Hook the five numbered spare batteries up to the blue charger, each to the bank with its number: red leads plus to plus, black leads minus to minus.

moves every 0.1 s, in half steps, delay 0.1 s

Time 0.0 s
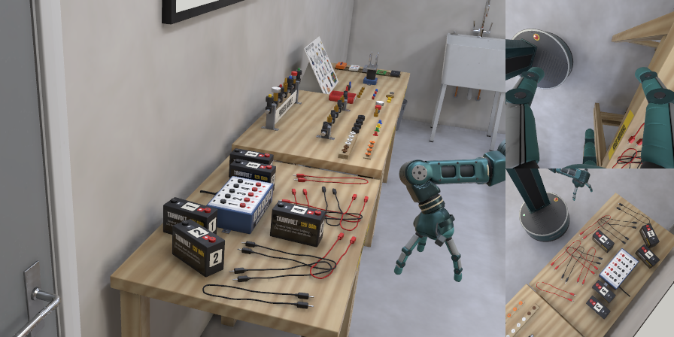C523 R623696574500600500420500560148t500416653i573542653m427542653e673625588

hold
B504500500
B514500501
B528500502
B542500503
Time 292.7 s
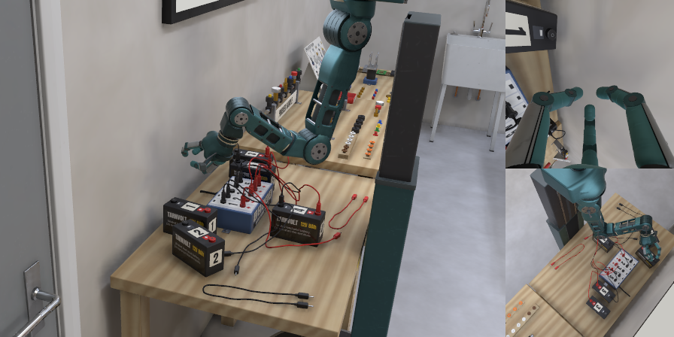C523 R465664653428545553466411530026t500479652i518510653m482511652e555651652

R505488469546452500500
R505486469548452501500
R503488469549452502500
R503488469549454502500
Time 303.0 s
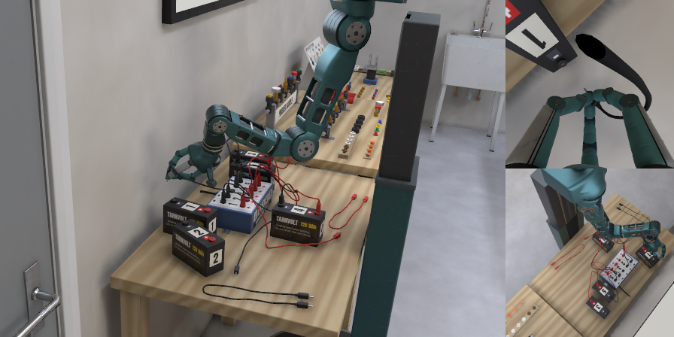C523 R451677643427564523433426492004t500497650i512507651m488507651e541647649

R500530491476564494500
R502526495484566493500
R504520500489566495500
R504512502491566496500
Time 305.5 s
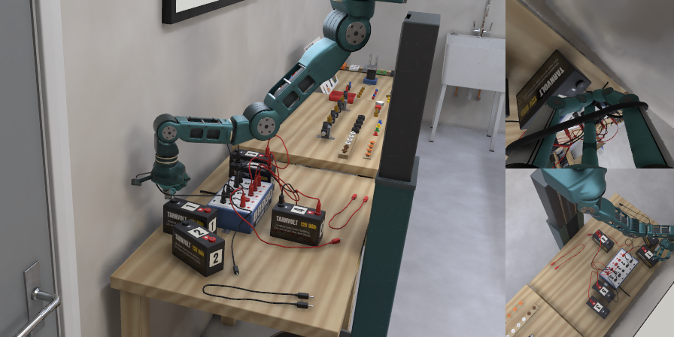C523 R452688642505577564508436576004t500497650i512507651m488507651e513630640

R500518500
R500514500
hold
R500504500498500499500
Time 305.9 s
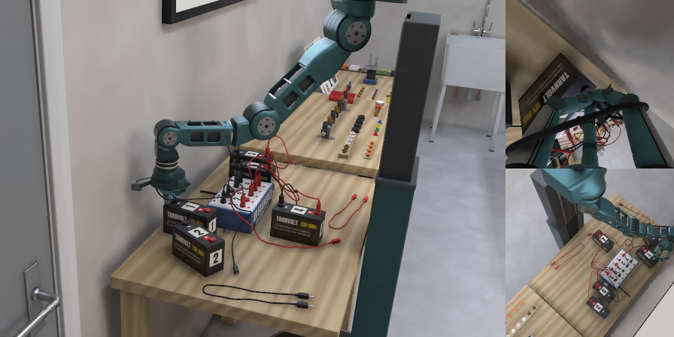C523 R452691642504577564509436576004t500497649i512507651m488507651e513629640

R499506502
R499508502
R501508503
R501508503
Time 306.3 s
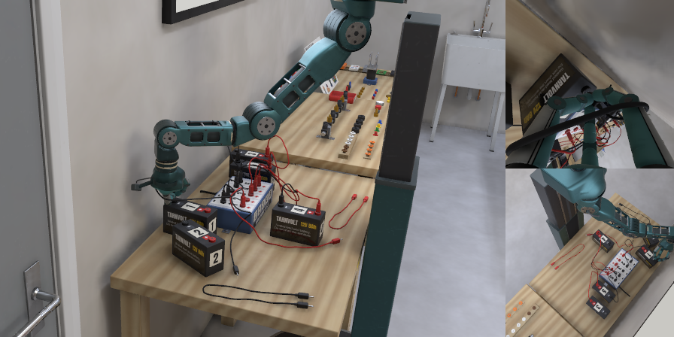C523 R452691642504577563509436577003t500498649i512507651m488507651e513629640

hold
R500508504
hold
hold
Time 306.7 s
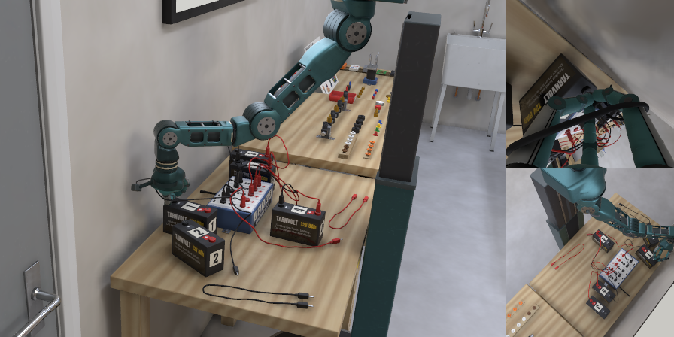C523 R452691642504577563509436577003t500498649i512507651m488507651e513629640

R497500501
R499500502t500503498i488493493m512493494
Rt500494501i495497497m505497497
Rt500485504i503502501m498501501
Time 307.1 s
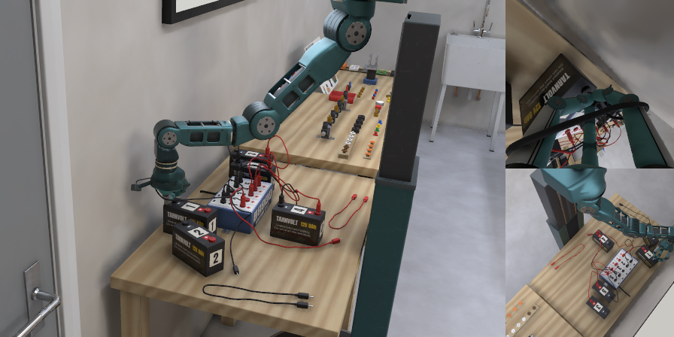C523 R452691642505577563508437577003t500498649i512507651m488507651e513629640

R500498500497500501500t500483503i505503501m495503501
R501490503480500502500t500484503i505503501
R501480507460500502500t500489501i504503501m496502501
R501474513449498502500t500493501
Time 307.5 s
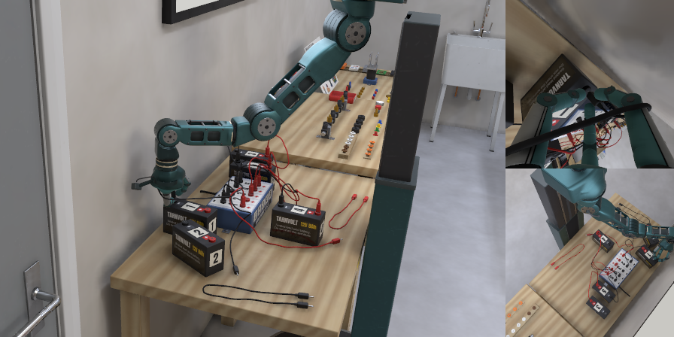C523 R452690642504583556509444582022t500480652i516509652m483510652e515632644

R502472516449498502500i503502501m500500501
R501472518449498502500t500504498i497498498m504498498
R499474517453498503500t500508498i493496497m507496497
R495480511471498502500t500508498
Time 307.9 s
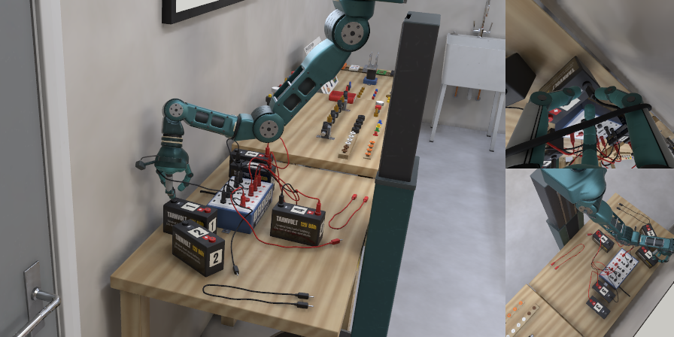C523 R453686644502597523508477597022t500478652i515509652m484509652e518636655

R495486507488500501500i495497497m505497498
Rt500504499i494496497m505497498
Rt500504499i493496496m505497498
R501500498t500500501i498499499m501500500
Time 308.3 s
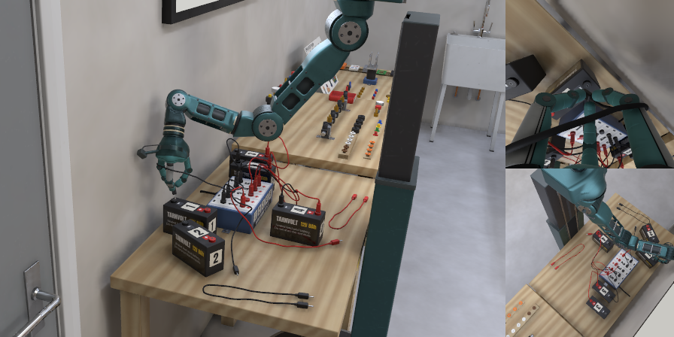C523 R452684645500599514507486599010t500485650i511506650m489506650e518636657

Ri500500501m499501501
R498502499t500496502i503502502m496502502
R498502499m497502502
Ri501501501
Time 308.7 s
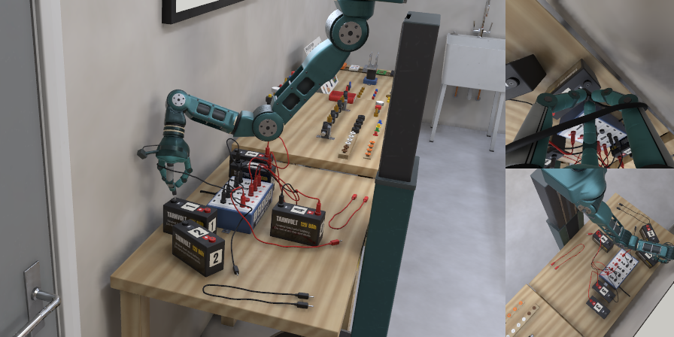C523 R452684645501599514507486599013t500484652i512507651m488507651e518636657

R501500498
hold
hold
hold
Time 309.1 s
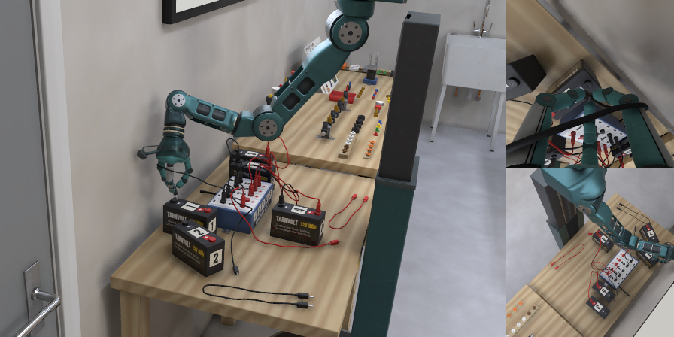C523 R452684645501599514507486599015t500483652i513507652m486508652e518636656

hold
hold
R500494500
R500484500t500498500i503502500m498501500
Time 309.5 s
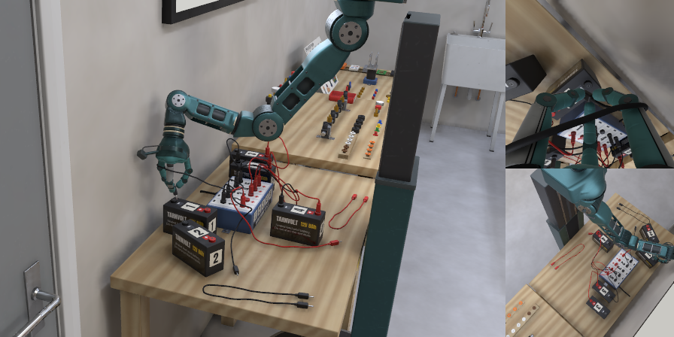C523 R452684645501599514507486599015t500483652i513507652m486508652e518636656

R499464497t500497500i505503500m496502500
R500446496t500497500i506503500m495503500
R499428493t500497501m497502501
R499426493i504502501
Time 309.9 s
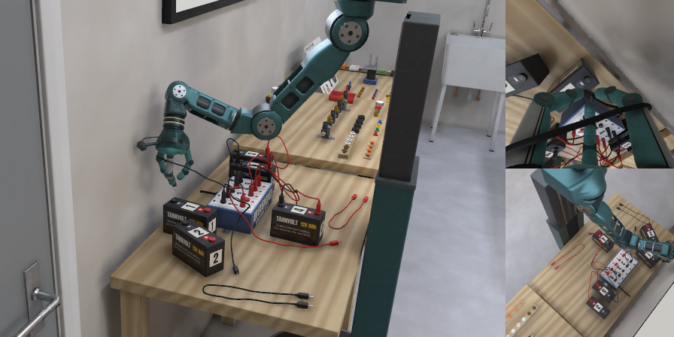C523 R452674644500599514507486599024t500480652i517510652m482510652e516634656

R500448496
Rt500499500i503502501
hold
Ri502501500
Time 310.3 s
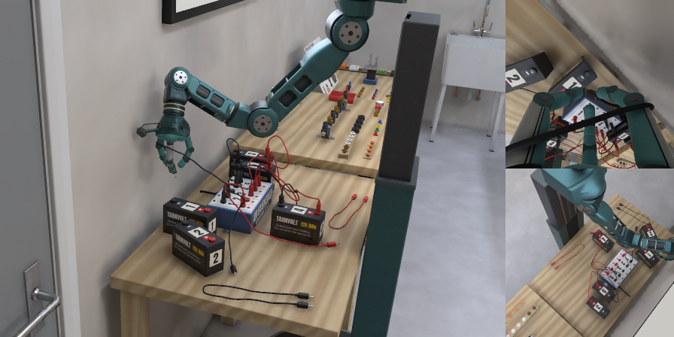C523 R452667643500599514507486599027t500478653i519511653m482511653e514633656

hold
Ri499500500
hold
Rt500501500i498499500
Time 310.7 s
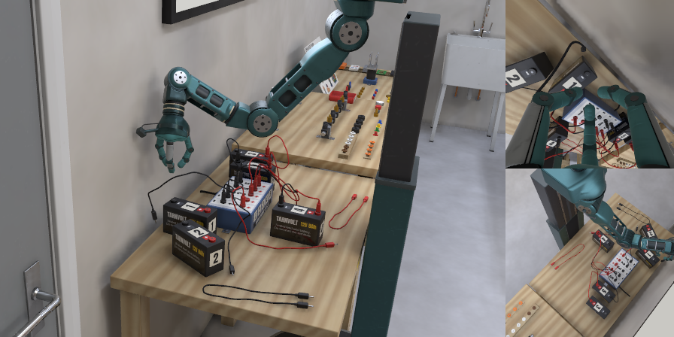C523 R452667643501599514507486599027t500478653i520512653m482511653e514633656

R500498500
hold
hold
hold
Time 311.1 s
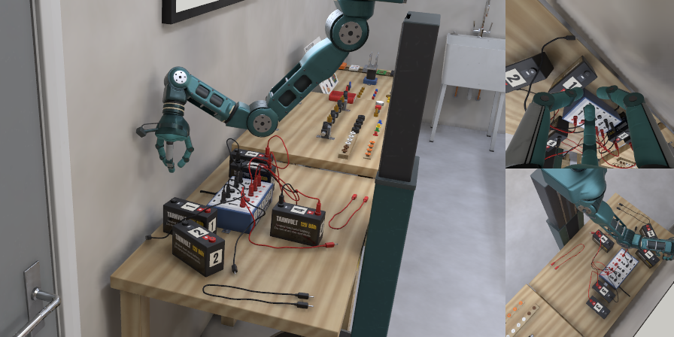C523 R452667643501599514508486599026t500479653i518511653m482511653e514633656

hold
hold
hold
R517488496490502507500
R537472494483504514500
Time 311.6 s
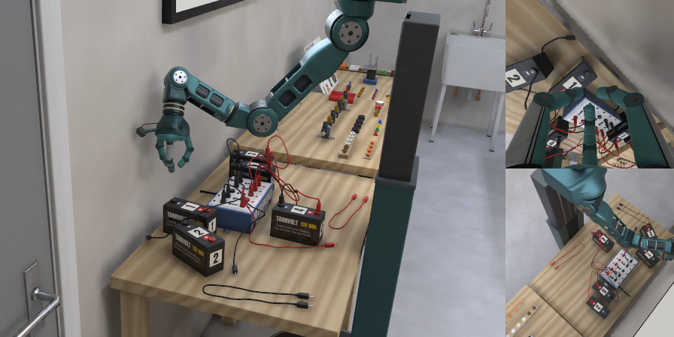C523 R452667643501599514508486599025t500479653i518511653m482511653e514633656

R559458491476506520500
R570450489471506522500
R561458490474504519500
R540472493483502514500
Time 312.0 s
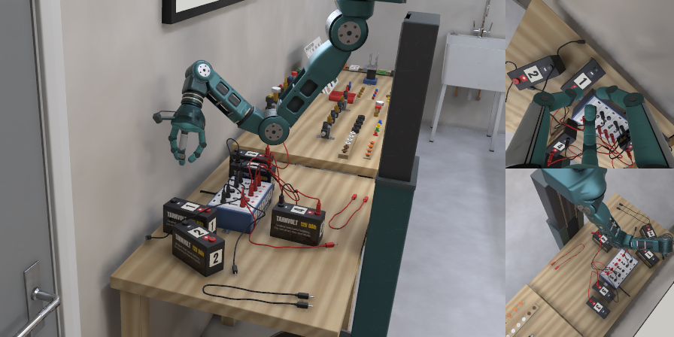C523 R462659641488599498512503599025t500479653i518511653m482510653e525640659

R518486495
R503496497497502501500
hold
hold
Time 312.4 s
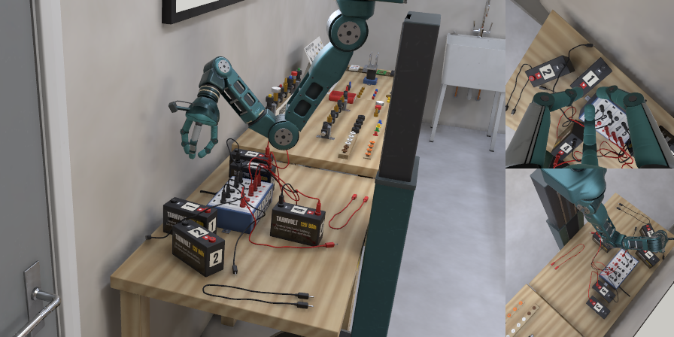C523 R467655639481598491513512598025t500479653i518511653m482510653e531643660

hold
R487502485512494503500
R470502469522490505500
R464502462526488505500
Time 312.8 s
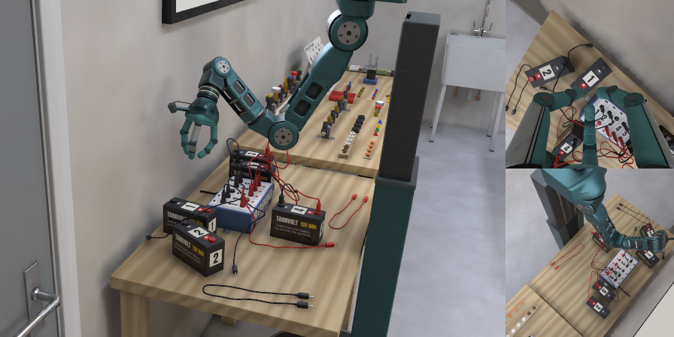C523 R465656638480598495510507599025t500479653i518511653m482510653e528642657

R471502467522490505500
R484500482514494504500
hold
R501498503
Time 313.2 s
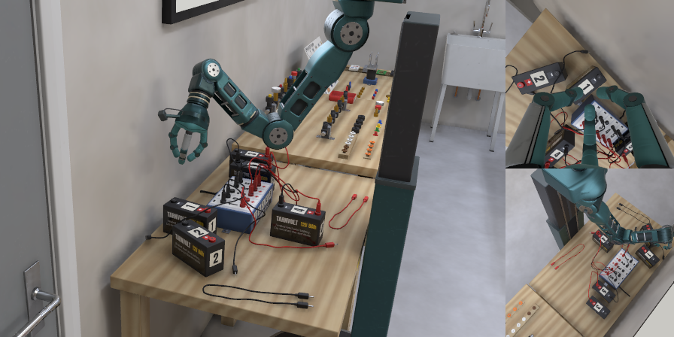C523 R460656633478597507505494600025t500479653i518511653m482510653e525640653

hold
hold
hold
hold
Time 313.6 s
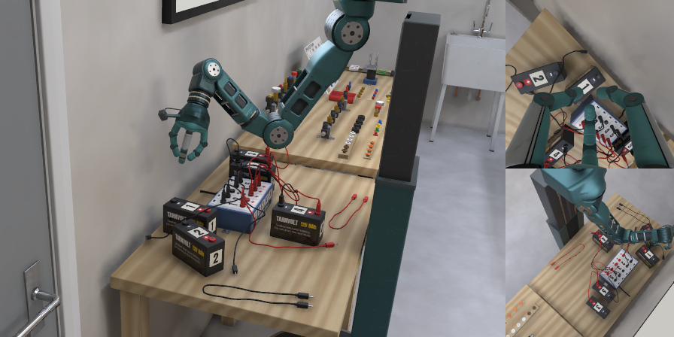C523 R460656633477597507505494600025t500479653i518511653m482510653e525640653

R500500500
hold
hold
R498506499
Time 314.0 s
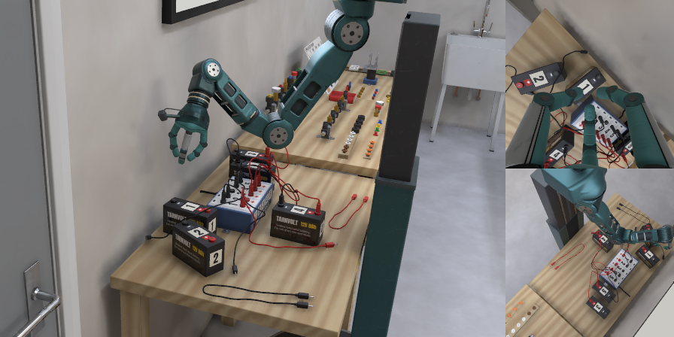C523 R460656633477597507505494600025t500479653i518511653m482510653e525640653

R498518499e500518500
R500536500e500536500
R502546501e500548500
R500548500e502548501
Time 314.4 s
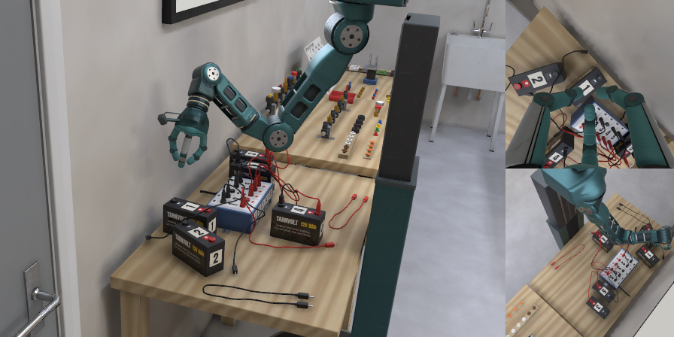C523 R460661633477597507505494600025t500479653i518511653m482510653e525646653

R500542500e498544499
R500530500e498534499
hold
hold
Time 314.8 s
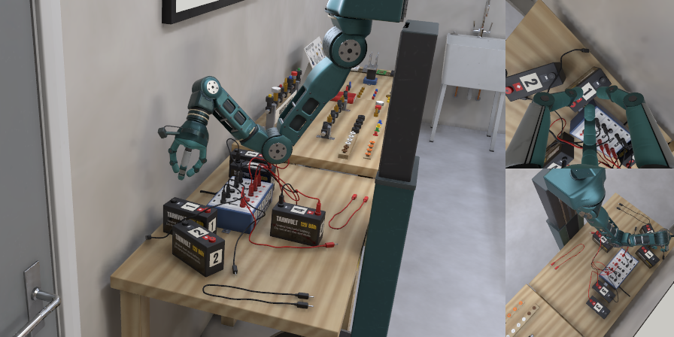C523 R460669633477597507505494600025t500479653i518511653m482510653e525653653

hold
hold
hold
R478500490502504505500
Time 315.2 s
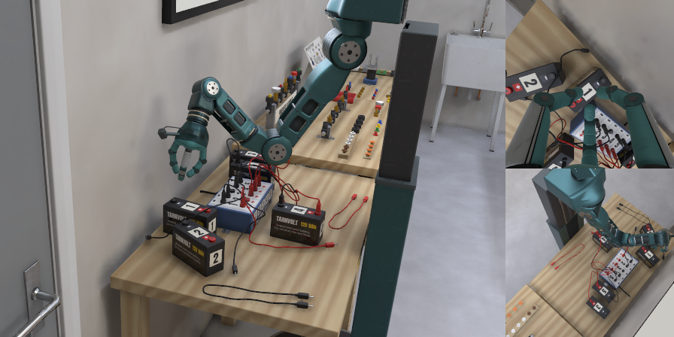C523 R460669633477597507505494600025t500479653i518511653m482510653e525653653

R457496479504510511500
R435488465504516521500
R423488456504520530500
R430510450505522533500
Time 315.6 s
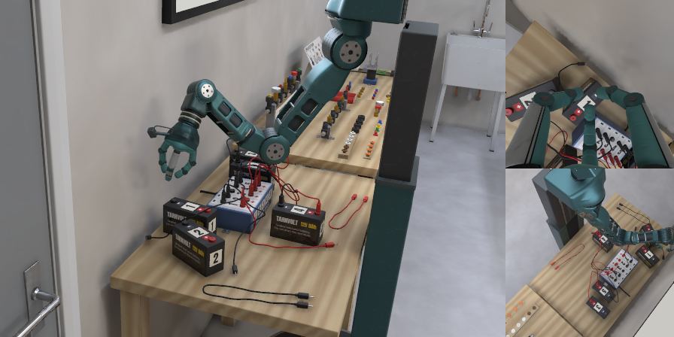C523 R450667628468594511514493599025t500479653i518511653m482510653e523651650

R448542453507520529500
R474576474510516517500
R493596495515512505500
R503606508517508496500
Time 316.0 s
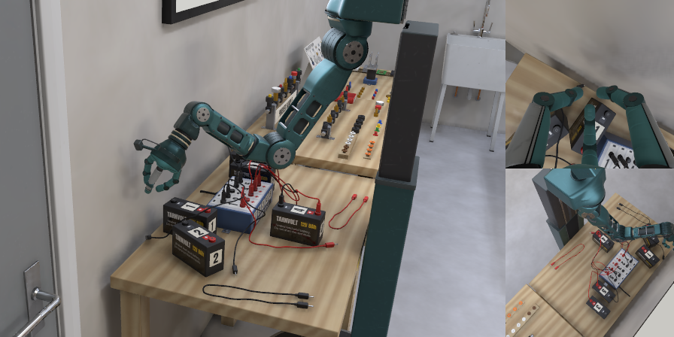C523 R440677621456587522528490596025t500479653i518511653m482510653e526652645

R502608510518506495500
R499608506516502494500
R494602499513500495500
R492578492510498498500
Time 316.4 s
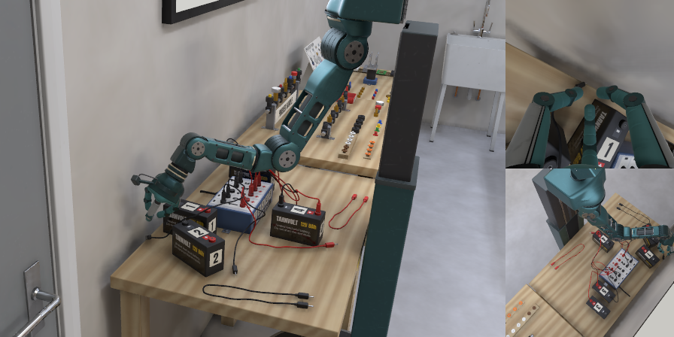C523 R440699623461586534530477592025t500479653i518511653m482510653e529654644

R491552490
R495524491
R499506497500498500500
hold
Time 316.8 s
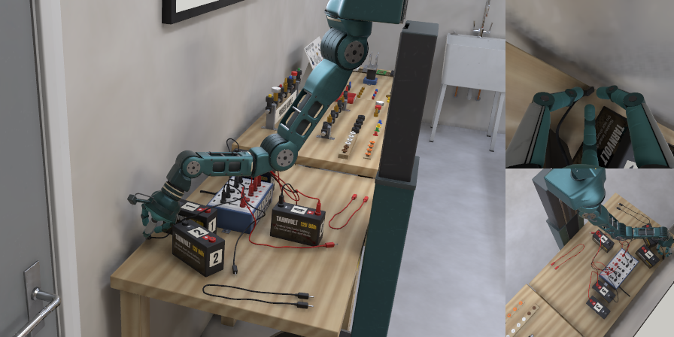C523 R439709621462585537530473592025t500479653i518511653m482510653e527652642

R500500500
hold
hold
R504478506505500504500
R507454510507500510500
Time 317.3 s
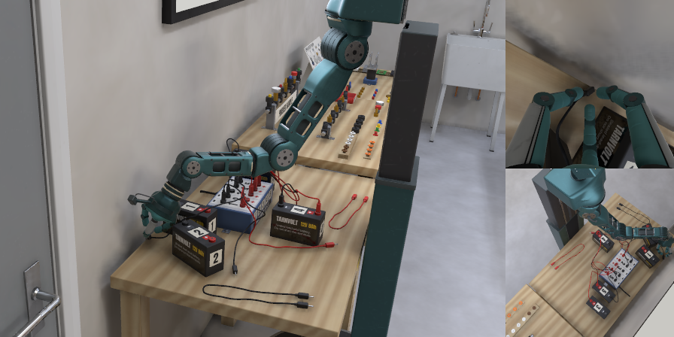C523 R439709621461585537529473592025t500479653i518511653m482510653e528653642

R506428501503498514500
R501414487496498518500
R492408468488496517500
R486416452481496514500
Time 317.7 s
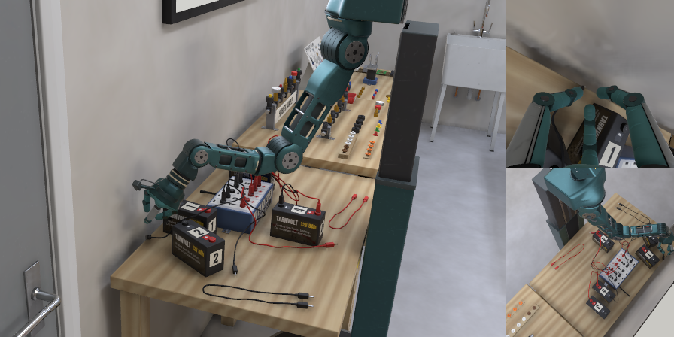C523 R439693620452580536531476592025t500479653i518511653m482510653e532655642

R480424445477494512500
R482440455481494509500
R496490494497498501500
R513546534514504493500
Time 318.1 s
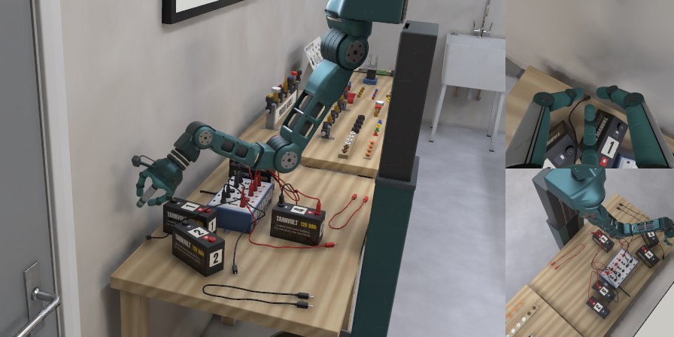C523 R436679610445580523528491596025t500479653i518511653m482510653e529653640

R520580555521508487500
R518586554520506485500
R509590539514504484500
R501592522507502484500
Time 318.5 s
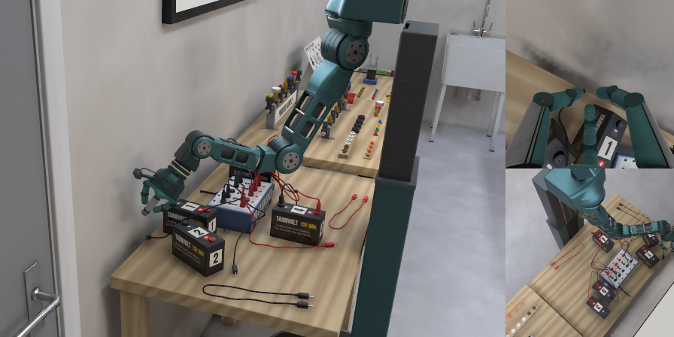C523 R439692620452581535530478593025t500479653i518511653m482510653e531655642

R497572503500502485500
R494546493496502489500
R495522491
R500508496496500498500
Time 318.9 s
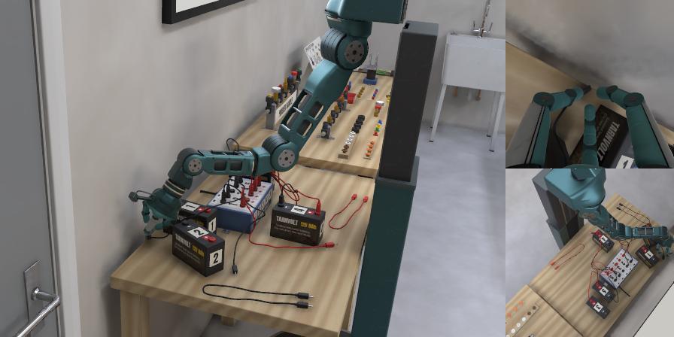C523 R439708622461584538529473592025t500479653i518511653m482510653e528653642

R501500498
hold
hold
R504476506504498506500
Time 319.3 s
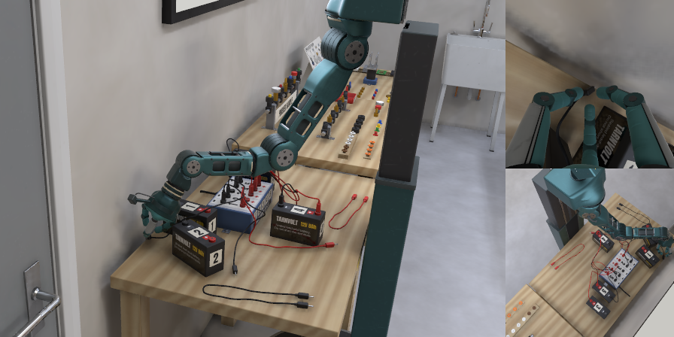C523 R439709621462585536529474592025t500479653i518511653m482510653e527652642

R507450510508498512500
R506420496502498516500
R499404478492496518500
R489398456484494517500
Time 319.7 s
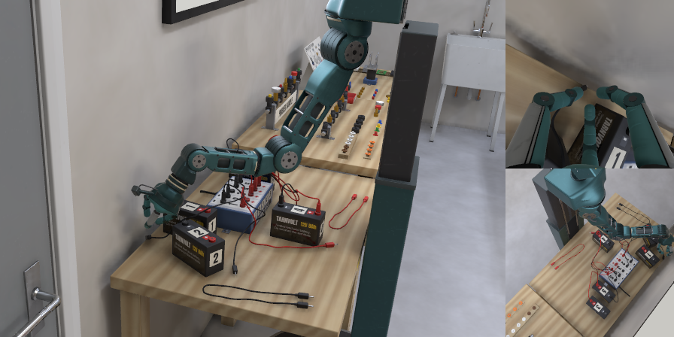C523 R440697621454581537530475592025t500479653i518511653m482510653e532655642

R483414449480494515500
R487448466485496509500
R497494497497500501500
R509542530510504491500
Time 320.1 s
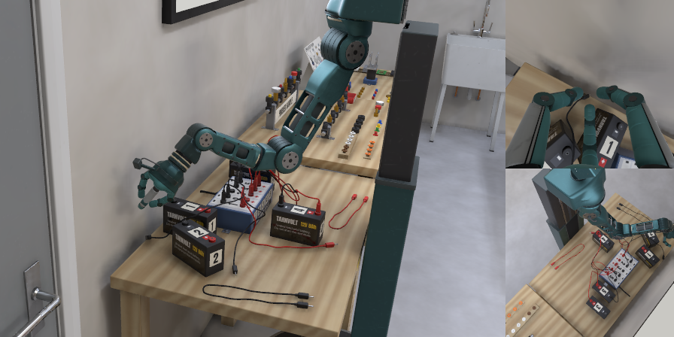C523 R437682613446580526528488595025t500479653i518511653m482510653e530654641

R516578548519506486500
R513600545519504482500
R505602528512502481500
R496582509503502484500
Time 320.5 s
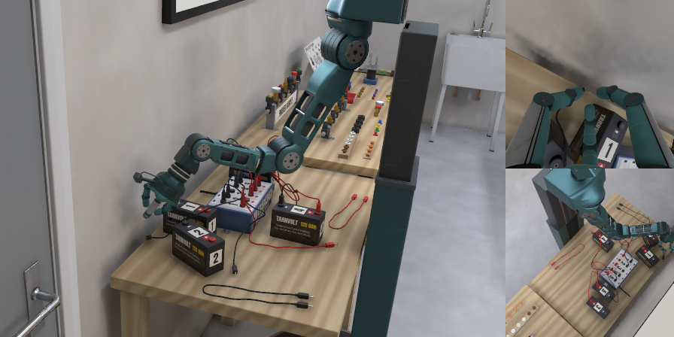C523 R440699621455582537529474592025t500479653i518511653m482510653e530654642

R493554497496502489500
R496526494
hold
R501498498
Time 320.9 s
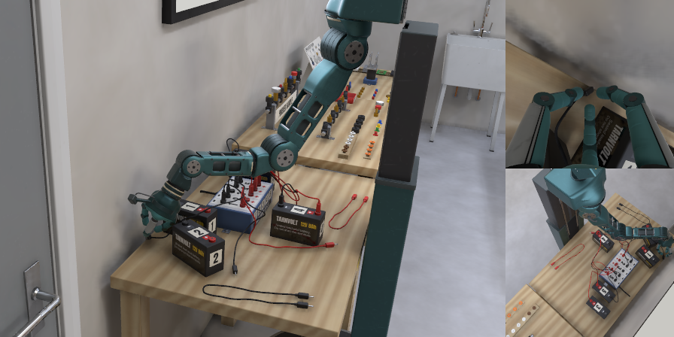C523 R439709622461584537529473592025t500479653i518511653m482510653e528653642

hold
hold
hold
R504478506503500503500
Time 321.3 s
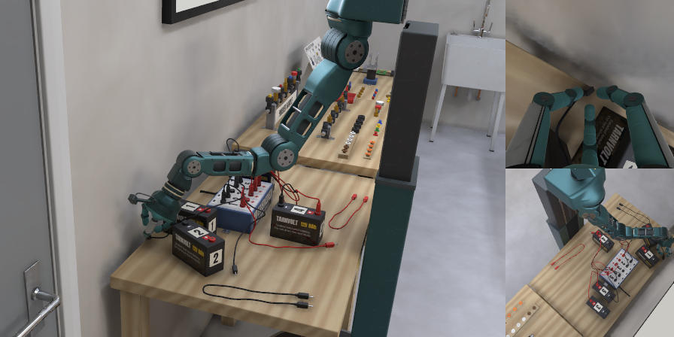C523 R439708621461585536529474592025t500479653i518511653m482510653e528653642

R509452510505500509500
R505426502500500515500
R499410487493498516500
R488404467484496517500
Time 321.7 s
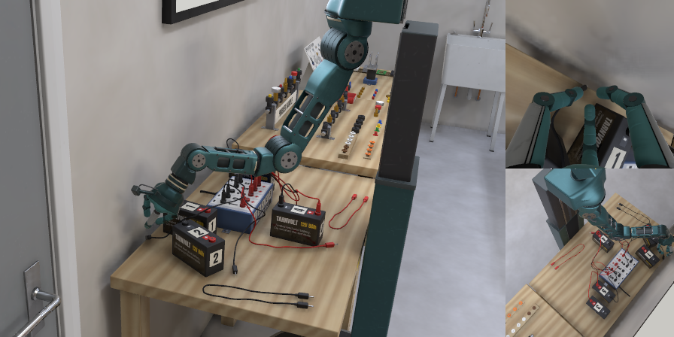C523 R440697622454581536530476592025t500479653i518511653m482510653e531655643

R484418456481496514500
R489456471
R498496499502500501500
R510540528514504493500
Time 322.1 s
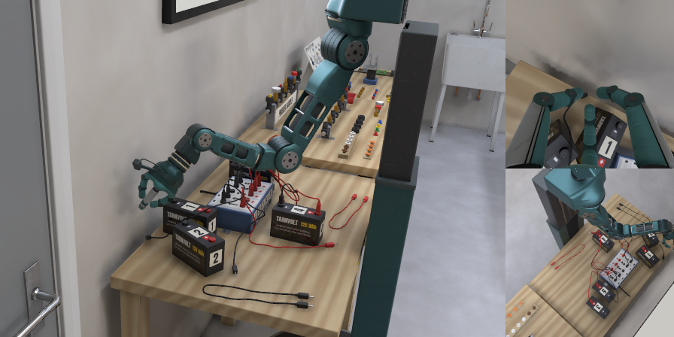C523 R437684615448581528530487595025t500479653i518511653m482510653e530654642

R516572544521506487500
R511594535516504483500
R504598517508502482500
R496578500500500485500
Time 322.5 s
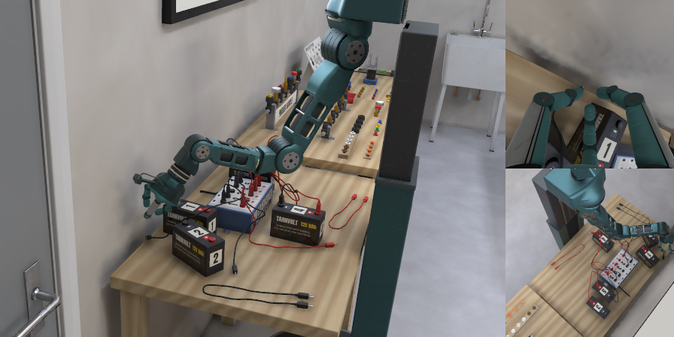C523 R440699622456581538530473591025t500479653i518511653m482510653e530654642

R493550490494500489500
R495524491
hold
hold
